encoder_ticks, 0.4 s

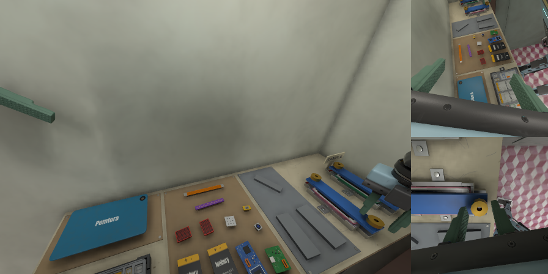R joints 105 87 -62 120 -85 101 98, 389 -444 57, 0 0 -100, -90 -43 0, 39. L joints 105 60 -25 112 -51 90 -40, 404 227 298, 8 -81 -58, -95 12 -29, 110. Torso joints 354. Base. Camera 222 -9 397, 87 -9 -49, -10 -100 0
3243,3036,1344,3409,1083,3200,3162,39,3240,2728,1767,3322,1464,3071,1592,110,354,0,0,2048

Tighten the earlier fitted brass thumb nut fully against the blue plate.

3285,3059,1399,3444,1152,3272,3188,57,3240,2728,1767,3323,1465,3071,1593,110,354,0,0,2048
